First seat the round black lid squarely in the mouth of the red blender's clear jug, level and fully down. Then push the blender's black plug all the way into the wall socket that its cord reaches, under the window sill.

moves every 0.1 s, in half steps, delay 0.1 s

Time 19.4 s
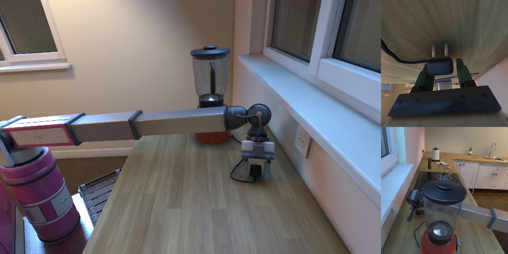C528 R545621381488585449597500477049e526582411

hold
R500498502502500500500
R500498502508500498500
R500498502516500495500
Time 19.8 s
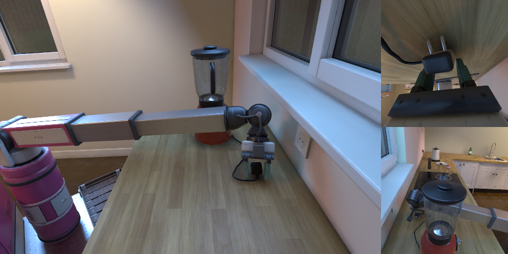C528 R545622381489587453597500477049e526581410

R498498504528500493500
R498498504538500490500
R500498504545500488500
R500498504551500487500
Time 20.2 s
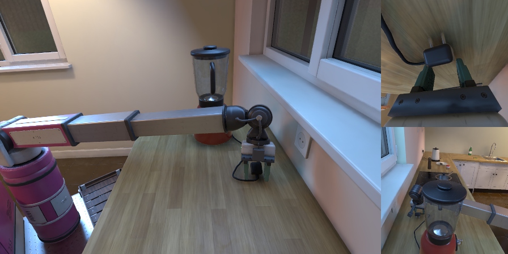C528 R545622381495597476597500476049e523577400

R500498506553500487500
R500498506553500485500
R500496506553500485500
R498496504553500485500
